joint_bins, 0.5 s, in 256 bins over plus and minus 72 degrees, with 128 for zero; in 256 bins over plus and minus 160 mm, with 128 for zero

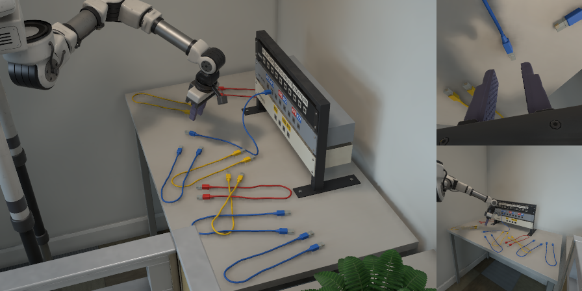R joints -52 99 114 100 87 85 7, 696 108 94, -21 26 -94, -79 -61 1, 28. Torso joints 680. Base. Camera 298 -1448 1111, 23 78 -58, 95 -31 -4

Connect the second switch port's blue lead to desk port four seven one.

129 126 129 125 127 128 124 66 128 128 128 128
